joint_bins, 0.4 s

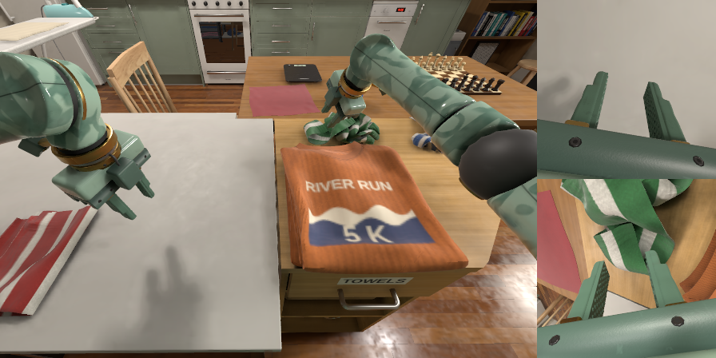R joints 102 15 -63 44 89 -86 -58, 811 -173 845, 45 16 -88, -84 -26 -48, 39. L joints 112 57 -83 124 130 -116 -6, 491 239 855, 10 1 -100, 93 -35 9, 39. Torso joints 139. Base. Head 0 46. Camera 246 0 1169, 70 0 -72, 0 -100 0

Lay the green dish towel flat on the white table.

120 126 121 130 102 154 149 84 128 128 128 128 128 128 128 90 128 128 128 128 128 128
